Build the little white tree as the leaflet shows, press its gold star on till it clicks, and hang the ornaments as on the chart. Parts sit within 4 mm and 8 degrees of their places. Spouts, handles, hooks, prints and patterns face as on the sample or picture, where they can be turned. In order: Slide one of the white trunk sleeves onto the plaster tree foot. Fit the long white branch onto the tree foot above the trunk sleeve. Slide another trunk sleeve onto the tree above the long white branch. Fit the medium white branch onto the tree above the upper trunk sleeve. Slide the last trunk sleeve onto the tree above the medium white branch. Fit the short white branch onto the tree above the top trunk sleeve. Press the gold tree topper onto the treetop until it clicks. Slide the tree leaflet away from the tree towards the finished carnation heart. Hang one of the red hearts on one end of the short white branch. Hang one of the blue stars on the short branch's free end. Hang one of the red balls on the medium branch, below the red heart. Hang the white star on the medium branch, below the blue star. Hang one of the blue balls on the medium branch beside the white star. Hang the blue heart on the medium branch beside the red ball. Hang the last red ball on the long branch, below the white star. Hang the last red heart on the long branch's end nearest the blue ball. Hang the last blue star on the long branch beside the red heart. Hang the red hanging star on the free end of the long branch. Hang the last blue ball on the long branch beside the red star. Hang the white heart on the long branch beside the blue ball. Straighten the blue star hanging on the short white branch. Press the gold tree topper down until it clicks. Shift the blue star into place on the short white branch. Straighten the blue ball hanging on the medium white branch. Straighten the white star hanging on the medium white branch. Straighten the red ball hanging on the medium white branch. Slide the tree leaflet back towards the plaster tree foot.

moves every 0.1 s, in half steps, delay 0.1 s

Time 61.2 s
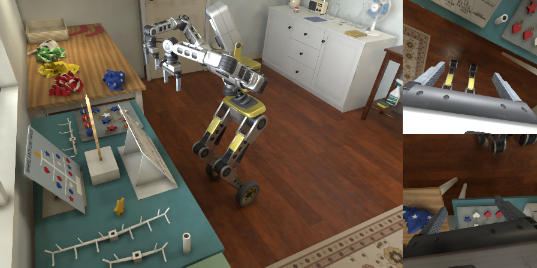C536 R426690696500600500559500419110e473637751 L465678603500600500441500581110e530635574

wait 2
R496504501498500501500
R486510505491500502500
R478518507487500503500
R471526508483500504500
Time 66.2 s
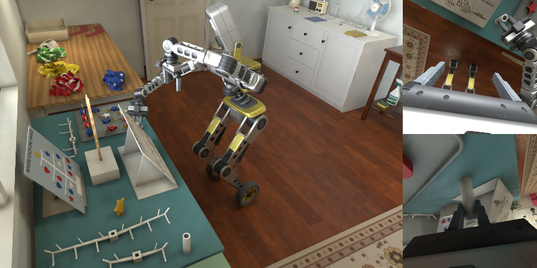C536 R411744598494562422600500492025e446712706 L465678602500600500441500581110e530635574

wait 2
R500494500
R500484500
R500460502
R501438504
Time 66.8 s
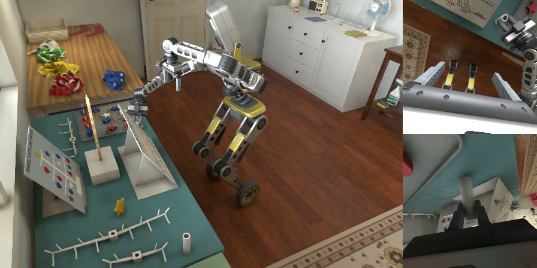C536 R411742598494562422600500492025e446711707 L465678602500600500441500581110e530635574

R502414511500498500500
R503398515500496500500e482454514
R503390521500496500500
R504390528500496500500
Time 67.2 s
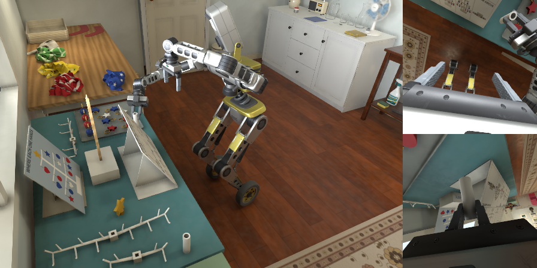C536 R412725600495562421600500493025e443704709 L465678602500600500441500581110e530635574

R505392532500494500500
R506392536
R505392538500496500500
R505394538500494500500
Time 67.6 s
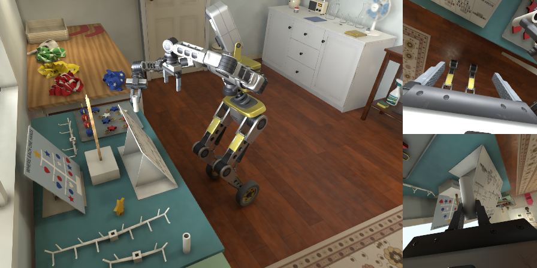C536 R413702607497562421600500496025e440695712 L465678602500600500441500581110e530635574

R506400536
R504408534500496498500
R503432523e496462501
R501456513500498500500
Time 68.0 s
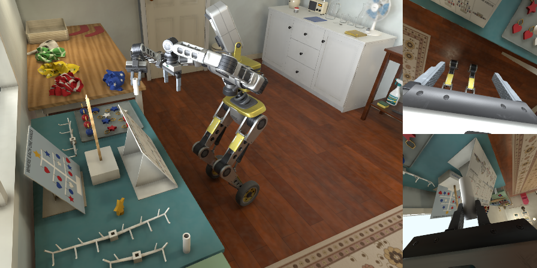C536 R414680615500562421600500500025e439686713 L465678602500600500441500581110e530635574

R501480506
hold
hold
hold
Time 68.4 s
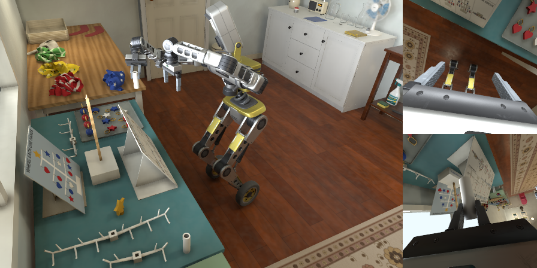C536 R414674617501562421600500501025e438682714 L465678602500600500441500581110e530635574

R500496500 L500496500
R500484500e500484498 L500484500e500484500
R500468500e500468500 L500468500e500466500
R500454500e500456498 L500454500e500456500
R500446500e499450496 L500446500e499454504
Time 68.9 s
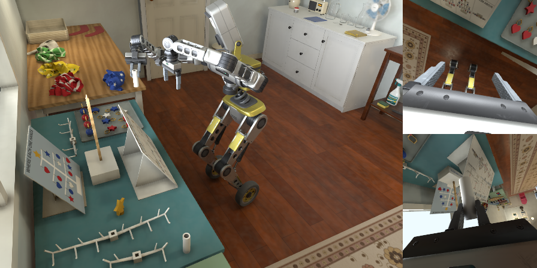C536 R414670617501562421600500500025e438679713 L465674602500600500441500581110e530631574

R500448500e499452496 L500450500e499456504
R500460500e500460500 L500458502e500460500
R500462498e500460500 L500460500e500458500
R500460500e500458500 L500460500e500458500
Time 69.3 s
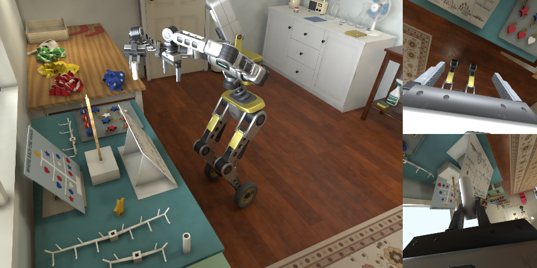C536 R414660617501562421600500500025e438669713 L465664603500600500441500581110e530622575

R500466500e501462502 L500466500e500460498
R500482500e501474504 L500482500e499472494
hold
hold
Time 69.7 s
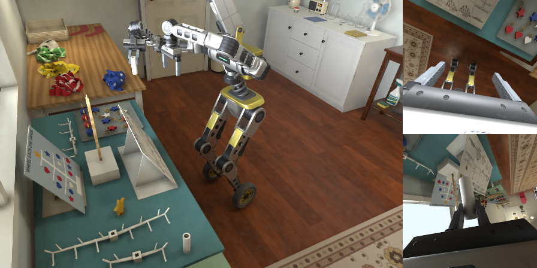C536 R414653617501562421600500500025e438662713 L465657603500600500441500581110e530614574

hold
hold
hold
B504500504
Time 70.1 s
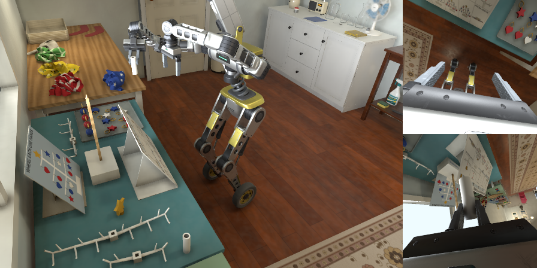C536 R414653617501562421600500500025e438662714 L465657602500600500441500581110e530614574

B515500512
B528501523
B541501534
R498502493 B551502543
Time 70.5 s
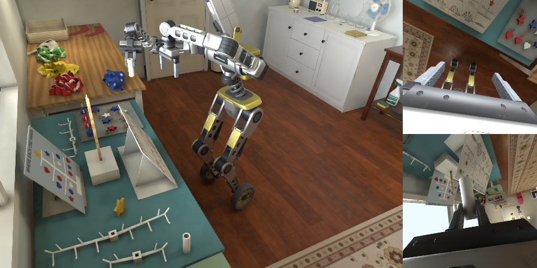C536 R410653606504562421600500505025e432662706 L461657594500600500437500578110e528614570

L501502496 B559502549
B563503552
B563503553
B560503551
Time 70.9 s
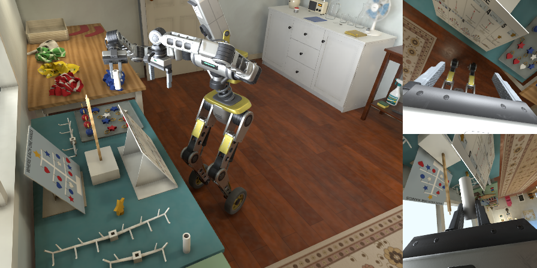C536 R401653568516562423598500520025e409661673 L454657564500600500426500568110e524614551

B555503547
B548502540
B537501532
L501498503 B525501521
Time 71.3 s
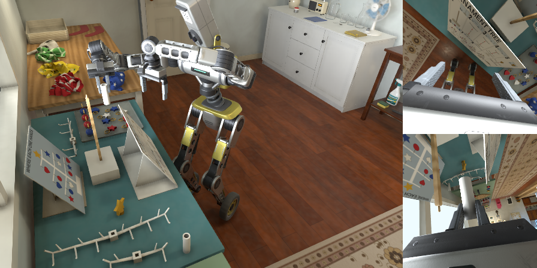C536 R398654533526562426595500533025e391661636 L451657536500600500418500557110e522614532

R501496506 B511500510
R501498506 L499498504
R500498507
hold
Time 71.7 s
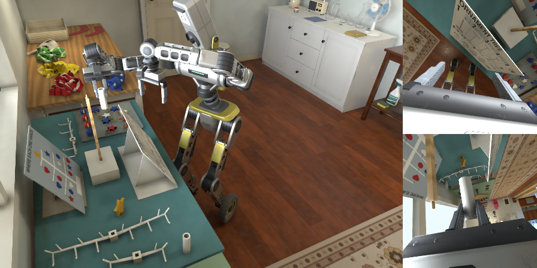C536 R398653527528562426594500535025e387662626 L450657531500600500416500555110e522614527

hold
hold
hold
R492486502500502500500
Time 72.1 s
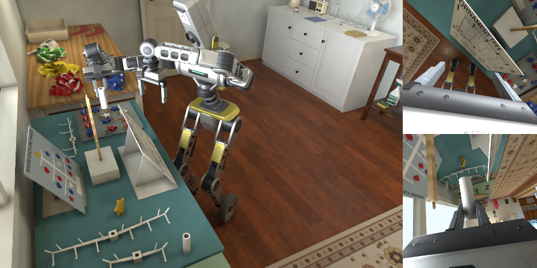C536 R398653528528562426594500535025e387662627 L450657531500600500416500555110e521614527

R481466499500506500500
R464436500500510500500
R451416501500512500500
R444414501500516500500
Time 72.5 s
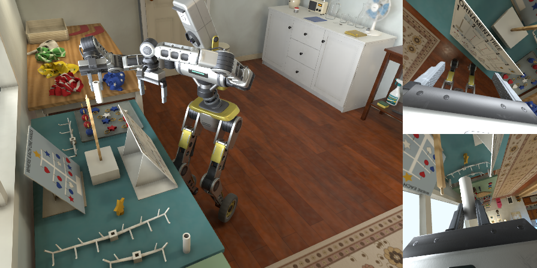C536 R392644528524562425595500530025e387658624 L450657531500600500416500555110e521614527

R442428500500518500500
R452460500499516502500
R468488501499512502500
R483500501
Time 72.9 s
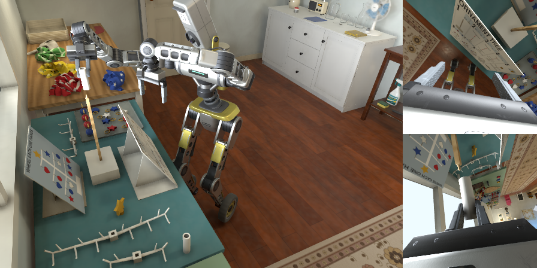C536 R382632528515562423598500520025e389648620 L450657531500600500416500555110e521614527

hold
hold
hold
R500506500
R500514500
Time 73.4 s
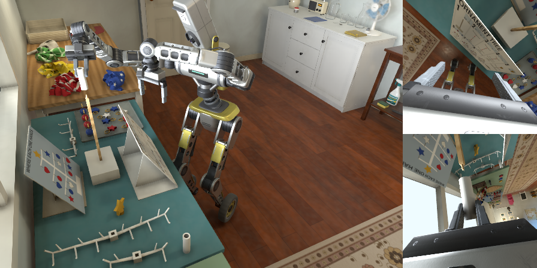C536 R380631528514562422598500518025e389648620 L450657531500600500416500555110e521614527

R500526500
R501536498
R499542497
R500548500
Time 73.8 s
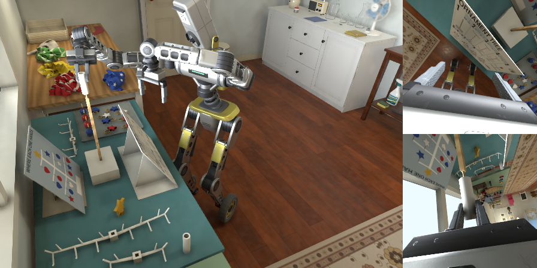C536 R381638528514562422598500518025e388651622 L450657531500600500416500555110e521614527

R499560502e492530526
R500574500e493536532
R500592500
R500604500
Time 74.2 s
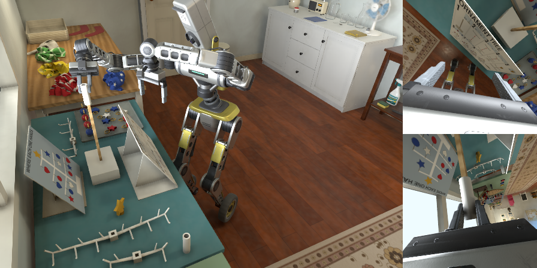C536 R380652528514562422598500518025e387658627 L450657531500600500416500555110e521614527

R499610502
R502612501
R502612501
R500612500
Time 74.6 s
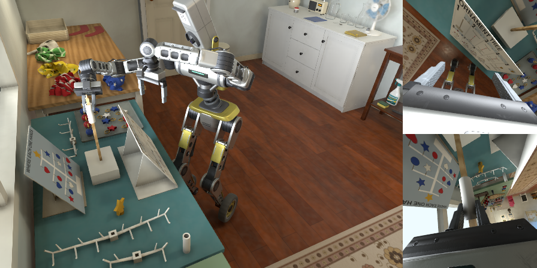C536 R381676528514562422598500518025e387669634 L450657531500600500416500555110e521614527

R499612502e507534522
R500612500
R500612500
R502612501
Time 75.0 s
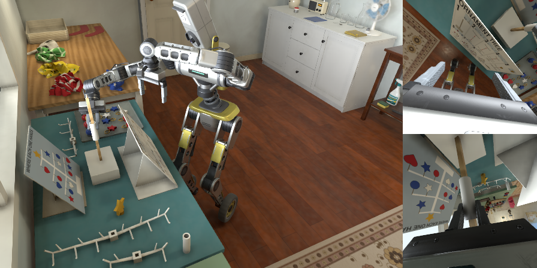C536 R380700528514562422598500518025e389678639 L450657531500600500416500555110e521614527

R502608501
R500602500
R500582500
R500558500
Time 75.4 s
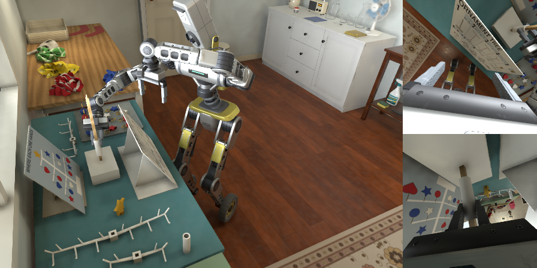C536 R381722528514562422598500518025e392687640 L450657531500600500416500555110e521614527

R499532502
R500516500
hold
hold
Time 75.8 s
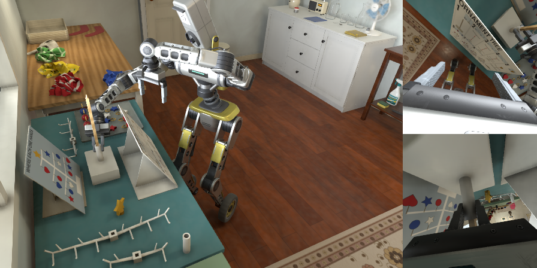C536 R381729528514561422598500518025e394690639 L450657531500600500416500555110e521614527

hold
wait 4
R499500502500500500518
hold
hold
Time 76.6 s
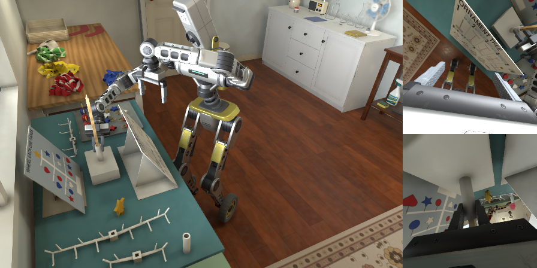C536 R380728528514562422598500518036e394690639 L450657531500600500416500555110e521614527

hold
R502500501
R502498501
R500494507
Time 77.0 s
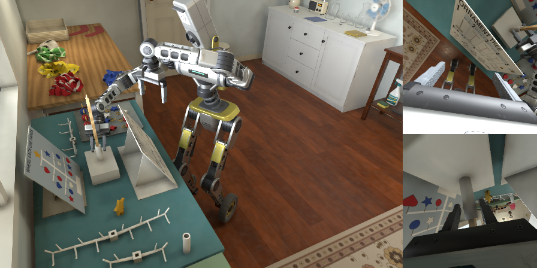C536 R381728528514562423598500518043e394690639 L450657531500600500416500555110e521614527

R496486517
R493472532502502497500e488474533
R492452548506506494500
R495434559513514492500
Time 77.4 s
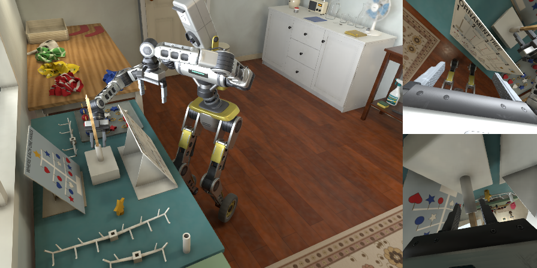C536 R380724533514562423599498517043e392687643 L450657531500600500416500555110e521614527

R503418564522524486500
R512410568528532480500
R523408570530540479500
R536412569531544482500
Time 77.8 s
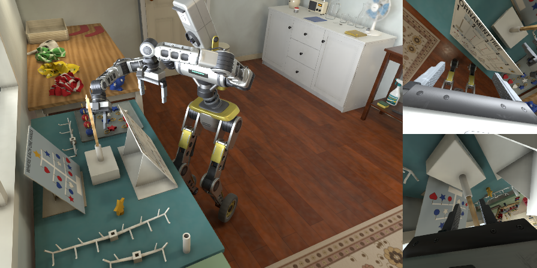C536 R381707547508573432599486496043e389675654 L450657531500600500416500555110e521614527

R546414569530548484500
R554418567527550489500
R559420566523552494500
R561422564519552496500
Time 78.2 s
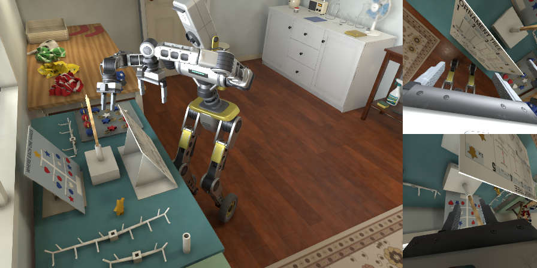C536 R391688562493585448589482459043e388666659 L450657531500600500416500555110e521614527

R556424564516552498500
R546436554511542502500
R531456537508528503500
R518474519504516501500
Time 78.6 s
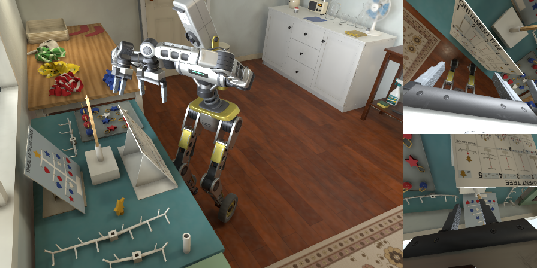C536 R402674574477589461570487430043e387661653 L450657531500600500416500555110e521614527

R507490507
hold
hold
hold
hold
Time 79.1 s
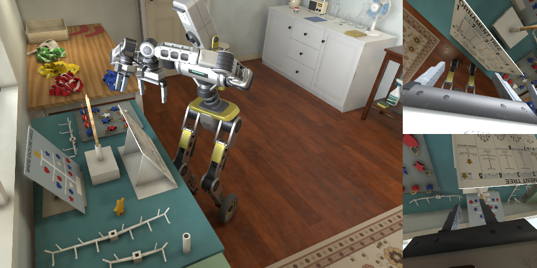C536 R403672576476590463567488426043e386660650 L450657531500600500416500555110e521614527

hold
R503500499
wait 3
B497500503
B491500513
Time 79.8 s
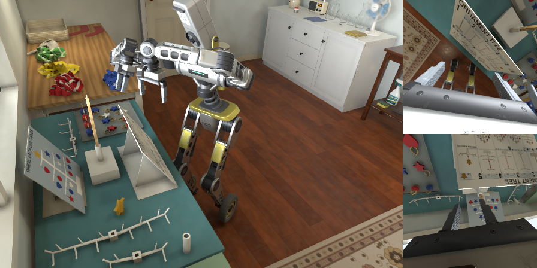C536 R403672576476590463567488426043e386660650 L450657531500600500416500555110e521614527

R500500500 B482500528
R503500499 B472499543
L504498501 B464498555
B458497564
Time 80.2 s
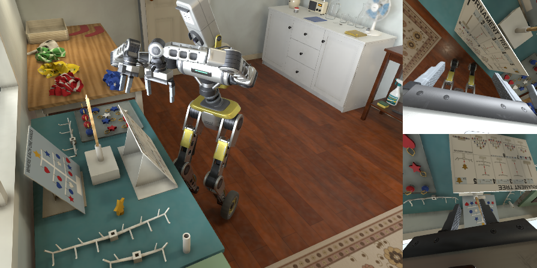C536 R411672573479590461572488432043e388660646 L461657532500600500413500549110e532614534

R500498500 L502500501 B454497570
B452497573
B453497573
R500500500 L500500500 B455497570
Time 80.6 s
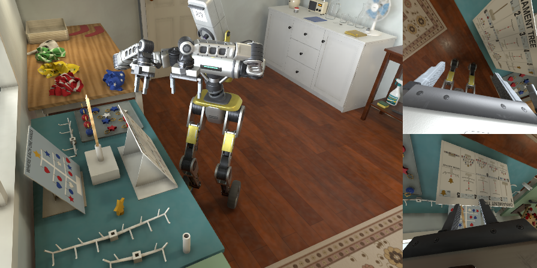C536 R432672571487590458584488448043e394660637 L489657541500600500405500530110e559614557

B459497563
B465498553
B474499541
B483500528
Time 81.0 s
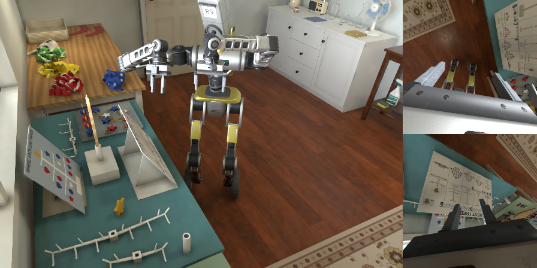C536 R451672572495590456593488464043e402660630 L513657554500600500401500511110e578614582

R497502499 B492500514
L496500497 B502500506
B512500510
R499502498 B521500520
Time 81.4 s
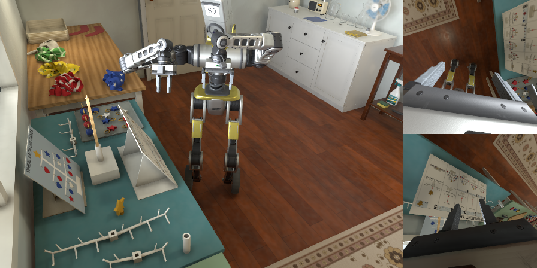C536 R456672573497590456595488470043e404660627 L520657558500600500400500506110e583614589

R503502496 L503502496 B530501530
B539502539
B547502547
B553502554
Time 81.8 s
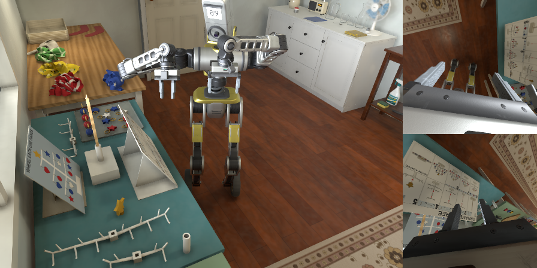C536 R464672555501590455597488478043e408660605 L528657545500600500400500497110e589614582

B558503560
L502500499 B563504564
B567504568
B569505570
